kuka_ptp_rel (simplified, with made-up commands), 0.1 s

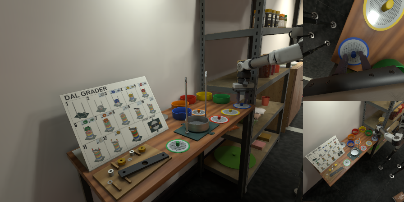R joints -108 93 109 139 -77 -75 17, 470 197 29, -1 1 -100, 76 65 0, 34. Torso joints 624. Base. Camera 74 1286 407, 73 -62 -30, -67 -74 -9

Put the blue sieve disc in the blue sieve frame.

PTP_REL {A1 0.02, A2 -0.24, A3 0.48, A4 -0.20, A5 0.49, A6 0.17, A7 0.05}
